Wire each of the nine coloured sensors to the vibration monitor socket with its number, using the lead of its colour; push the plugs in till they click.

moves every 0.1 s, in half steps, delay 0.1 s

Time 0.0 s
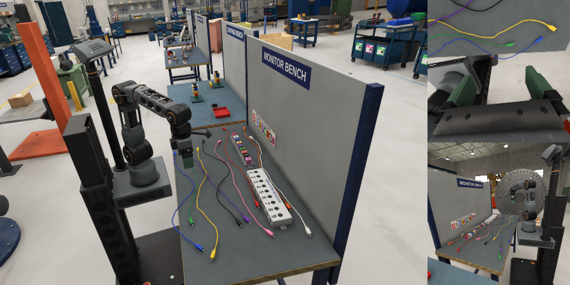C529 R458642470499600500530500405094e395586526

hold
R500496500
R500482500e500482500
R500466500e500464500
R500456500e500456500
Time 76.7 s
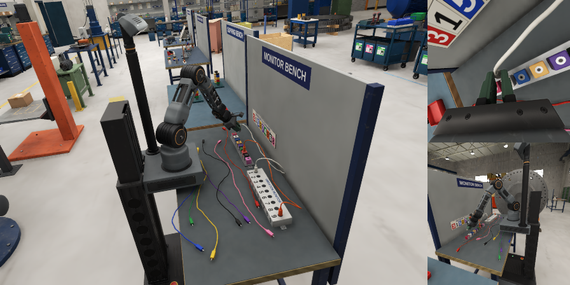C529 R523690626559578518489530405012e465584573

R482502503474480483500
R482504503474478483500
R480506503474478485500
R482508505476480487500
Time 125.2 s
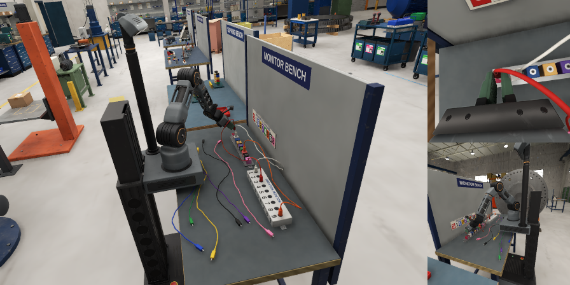C529 R515692637569571512517500401012e459590583

R498526500
R500518502
R500516500
R500518500500500502500
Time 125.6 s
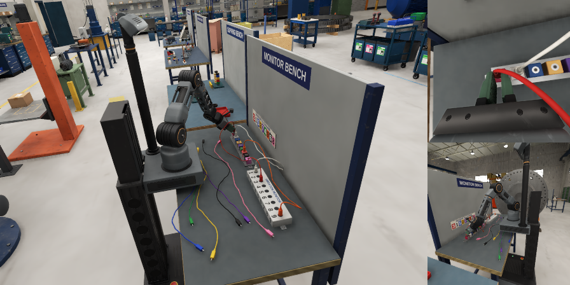C529 R514697637569571512517500401012e460593585

R498522498
R498528498498500506500
R500534500
R500540498
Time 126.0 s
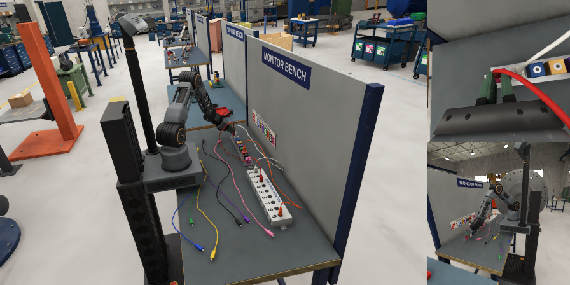C529 R514698637570570512517500401012e460595586

R498536500
R498532500498498510500
hold
hold
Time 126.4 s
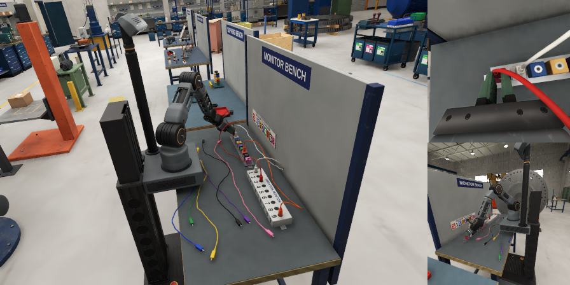C529 R514699637570570512516501401012e460595587

R498538500
R498544500
R498544500496498512500
R498544500496498512500
hold
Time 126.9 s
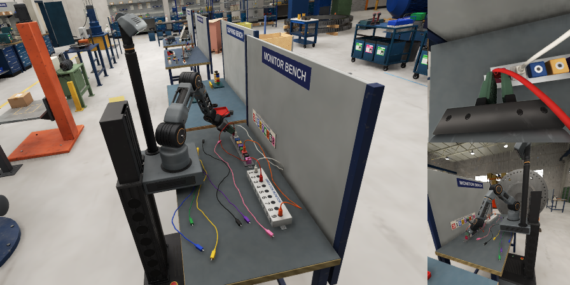C529 R514700638570570512516501401012e460596587

hold
R500520500496498508500
R500500500498498504500
R500496500
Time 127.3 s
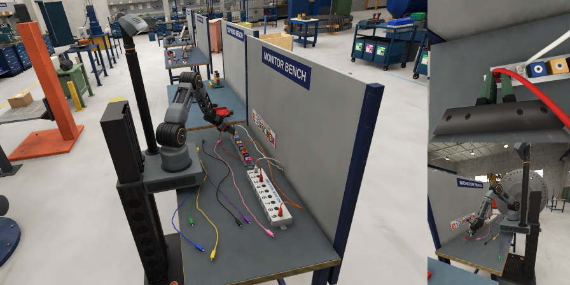C529 R514700638570570512516500401012e460595587

R500494500
R500494500
hold
R500496500500500498511
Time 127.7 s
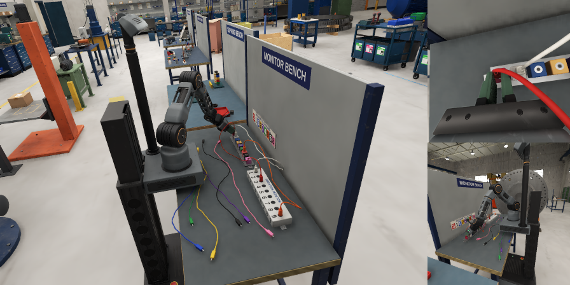C529 R515699637569571512517500401012e460595586

R500498500
R500500500
R500502500
hold
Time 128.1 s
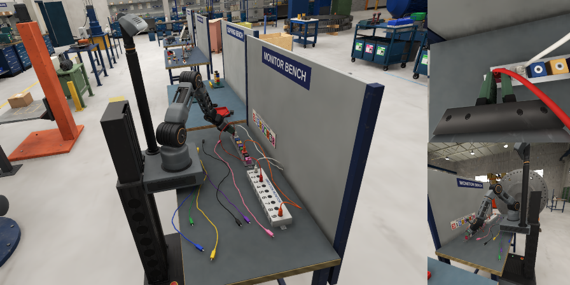C529 R515699638569571512517500401015e460595586

hold
hold
hold
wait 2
R492492498
